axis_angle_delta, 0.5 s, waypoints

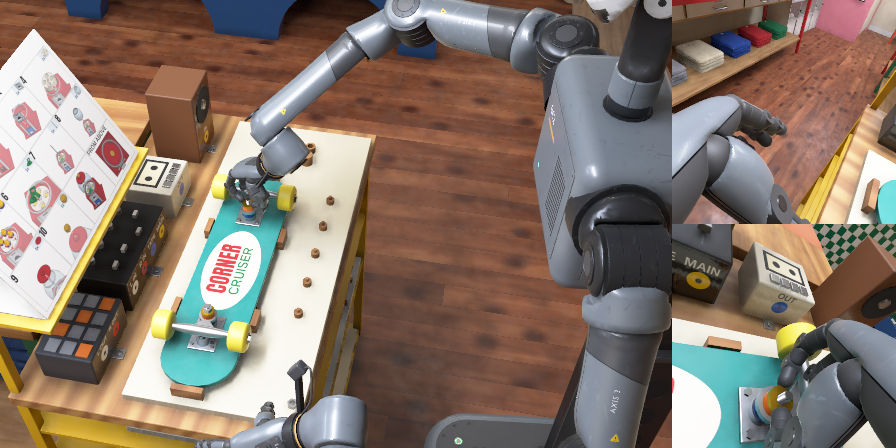R 652 -290 85, 0 0 -100, 77 -64 0, 10, tips 18 27 108, 25 62 110, 6 45 63, -14 43 56. L 589 289 166, 38 -61 -69, -76 -63 14, 96, tips 17 13 122, 29 -106 123, 6 -107 125, -18 -107 121. Camera 410 937 1313, 3 -69 -72, -100 -6 1

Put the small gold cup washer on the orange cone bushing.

right position: -0.3 0.8 1.6; rotation: 0.72 -0.65 0.22 0.3; gripper: 1.1; thumb: 0.0 -0.2 0.0; index: 0.0 0.2 0.0; middle: 0.0 0.0 0.0; ring: 0.0 0.0 0.0
left position: 0.0 0.1 0.0
